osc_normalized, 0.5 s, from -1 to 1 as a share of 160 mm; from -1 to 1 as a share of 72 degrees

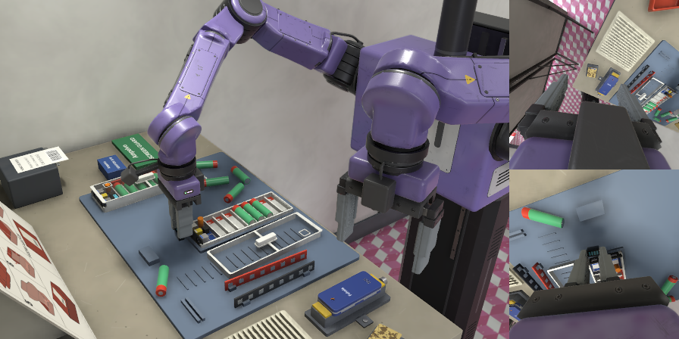R 575 -176 863, 0 0 -100, -14 -99 0, 21. L 522 256 1067, 0 0 -100, 27 -96 0, 94. Base. Camera 990 600 1505, -52 -68 -51, -80 61 0

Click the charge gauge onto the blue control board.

[-0.281, 0.043, 0.004, 0.000, 0.000, 0.051, 1.00, 0.000, 0.000, 0.000, 0.000, 0.000, 0.000, -1.00, 0.000, 0.000, 0.000]
